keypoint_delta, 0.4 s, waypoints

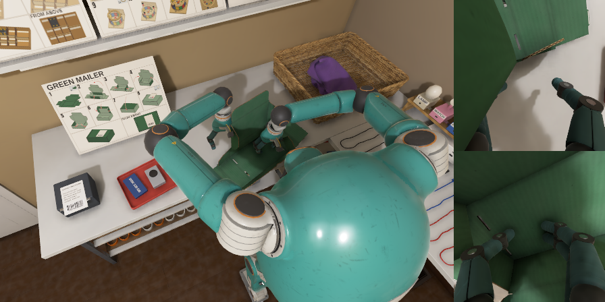R 181 917 641, -8 99 11, -93 -3 -35, 44, tips 0 -33 144, 12 27 145, -12 29 146. L 3 880 633, 4 99 -13, -95 -1 -33, 77, tips 0 46 146, 12 -50 147, -12 -45 146. Base. Camera 936, 1 83 56, 100 -2 0

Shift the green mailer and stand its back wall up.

R502515502479500491510498502t500505501i500499501m500498500 L482445428497503520489503516t500501500i500506500m500501500 B500500500
